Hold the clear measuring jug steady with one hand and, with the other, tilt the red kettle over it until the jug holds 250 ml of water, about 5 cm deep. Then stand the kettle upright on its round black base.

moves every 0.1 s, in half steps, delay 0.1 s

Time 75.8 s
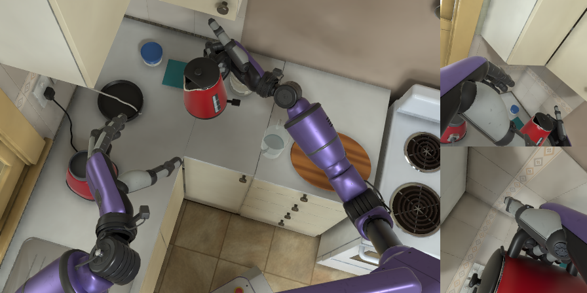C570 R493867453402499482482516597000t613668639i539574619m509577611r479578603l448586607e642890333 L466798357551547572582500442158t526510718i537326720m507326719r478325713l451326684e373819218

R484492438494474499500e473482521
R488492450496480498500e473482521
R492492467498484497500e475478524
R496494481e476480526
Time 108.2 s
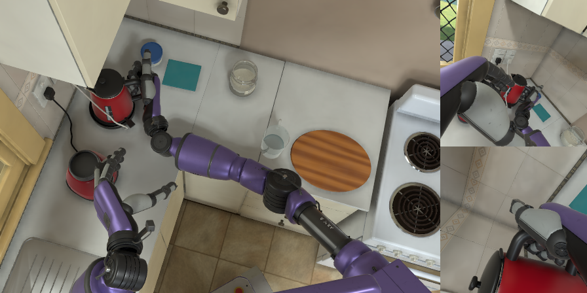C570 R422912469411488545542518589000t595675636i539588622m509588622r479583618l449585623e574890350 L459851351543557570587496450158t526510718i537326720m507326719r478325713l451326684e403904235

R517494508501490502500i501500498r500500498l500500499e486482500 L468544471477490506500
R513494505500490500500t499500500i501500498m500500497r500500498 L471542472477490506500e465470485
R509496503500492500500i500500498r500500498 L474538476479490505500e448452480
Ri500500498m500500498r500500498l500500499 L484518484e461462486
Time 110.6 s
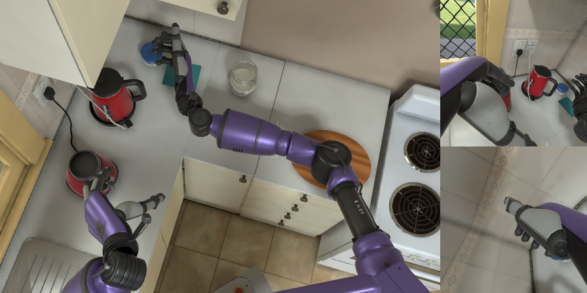C570 R452883477409489540538520590000t613667640i540640683m508647694r476637685l444620660e615879372 L451862344535569563591491459158t526510718i537326720m507326719r478325713l451326684e394896232

R518460502
hold
hold
hold
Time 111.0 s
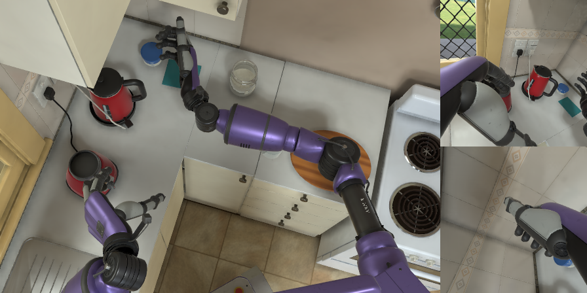C570 R454879478409488539536519591000t613667640i540640683m508647694r476637685l444620660e618877373 L451862344535569563591491459158t526510718i537326720m507326719r478325713l451326684e394896232

hold
hold
R501504484499500498500
R502514467499502496500
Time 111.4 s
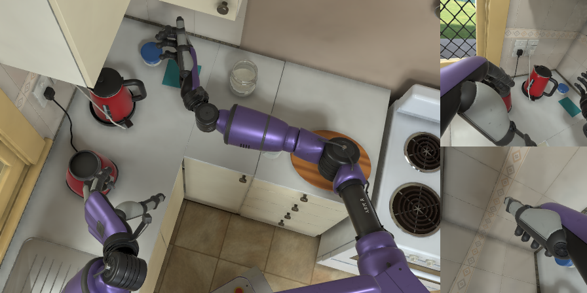C570 R454879477409488538536519591000t613667640i540640683m508647694r476637685l444620660e619878373 L450862344535569563591491459158t526510718i537326720m507326719r478325713l451326684e394896232

R501526446501504494500
R499534428503502493500e482524488
R497542417504502492500e484524487
R496544416504502492500
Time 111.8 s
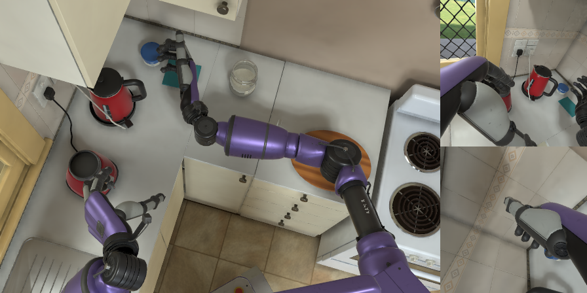C570 R454887463409493542540516590000t613667640i540640683m508647694r476637685l444620660e621881372 L451861344535569563591491459158t526510718i537326720m507326719r478325713l451326684e394896232

R495548411503500491500
R495548411503500491500e481532484
R496544413503500491500e479530483
R496546413503500491500e478532481
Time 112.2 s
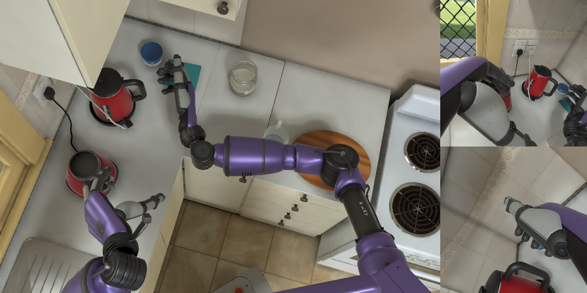C570 R454898445410501544544511589000t613667640i540640683m508647694r476637685l444620660e621887369 L451862344535569563591491459158t526510718i537326720m507326719r478325713l451326684e394896232

R493548412503500493500e474532479
R487548417503500493500e469548468
R474550430503500493500e459564458
R462550448
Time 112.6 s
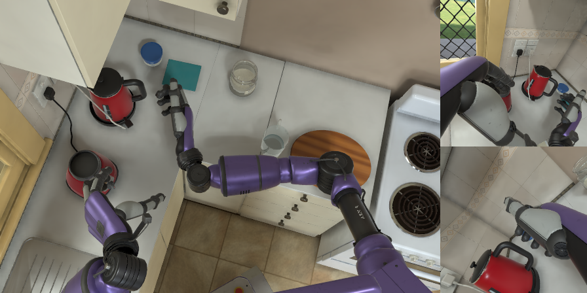C570 R451909429411507546546506588000t613667640i540640683m508647694r476637685l444620660e617896364 L451861344535569563591491459158t526510718i537326720m507326719r478325713l451326684e394896232

R451546468502498499500
R445538484
R447532493500498500500e437528461
R453530498e442530458
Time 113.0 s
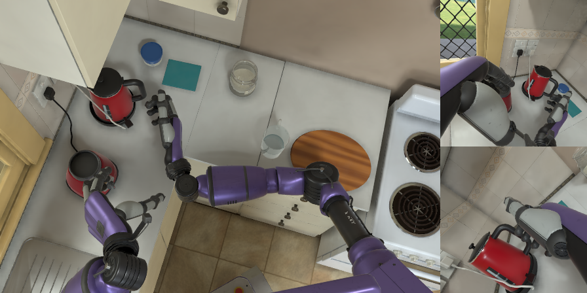C570 R439918425411506545545505589000t613667640i540640683m508647694r476637685l444620660e606903357 L450862344535569563591491460158t526510718i537326720m507326719r478325713l451326684e394896232

R470520509
R485508520499500498500
R494502526
R497498524
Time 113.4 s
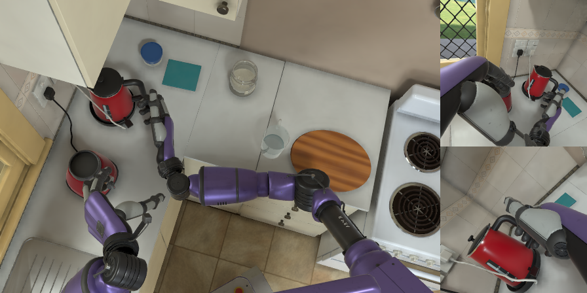C570 R434921430410506544544505589000t613667640i540640683m508647694r476637685l444620660e601905354 L451862344535569563591491459158t526510718i537326720m507326719r478325713l451326684e394896232

R500498522497496499500
R504496519499492498500
R507496522499490498500
R507496522499488498500
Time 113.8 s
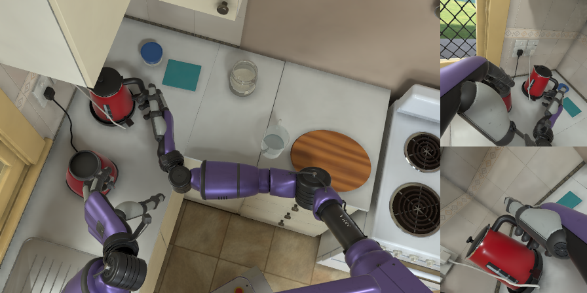C570 R434921434408507540540506591000t613667640i540640683m508647694r476637685l444620660e603903356 L451861344535569563591491459158t526510718i537326720m507326719r478325713l451326684e394896232

R506496523500488500500
R507496522500488500500e505480514
R506496520502488499500
R508496519502488499500
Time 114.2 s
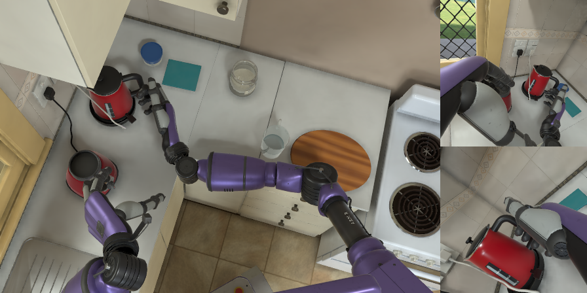C570 R434921438405506532532506595000t613667640i540640683m508646694r476637685l444620660e608900359 L451861344535569563591491459158t526510718i537326720m507326719r478325713l451326684e394896232

R506498513499490498500
R506496508499494498500m500501500
R503496505
R500496500500498500500
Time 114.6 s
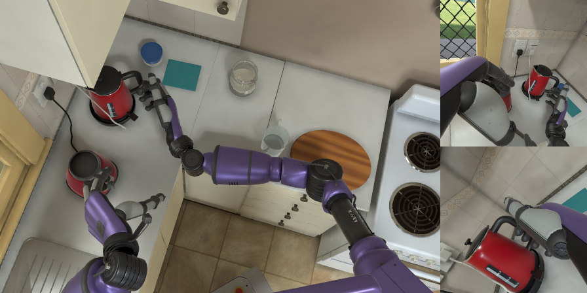C570 R435921440404507527527506596000t613667640i540640683m508646694r476637685l444620660e611898361 L451862344535569563591491459158t526510718i537326720m507326719r478325713l451326684e394896232

hold
Rm501501501
hold
R498498501502496499500
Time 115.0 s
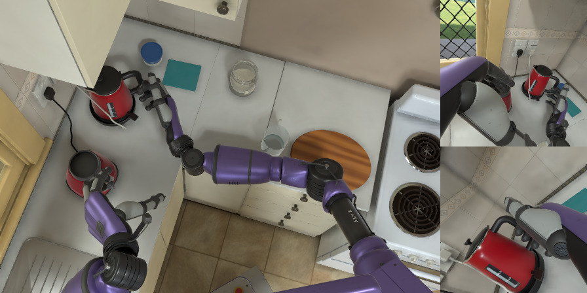C570 R435921440404507527527506596000t613667640i540640683m509647695r476637685l444620660e611898361 L450862344535569563591491459158t526510718i537326720m507326719r478325713l451326684e394896232

R496496505502492499500m500501500
R495496511502488499500
R495498513500486500500
R495498513500486500500
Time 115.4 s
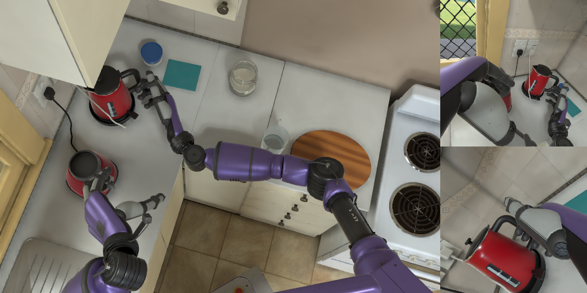C570 R433921442402507520520506598000t613667640i540640683m509648695r476637685l444620660e612897362 L451861344535569563591491459158t526510718i537326720m507326719r478325713l451326684e394896232

R496498512502486499500
R498498508502488499500m500499500
R502500506501492497500
R501500502
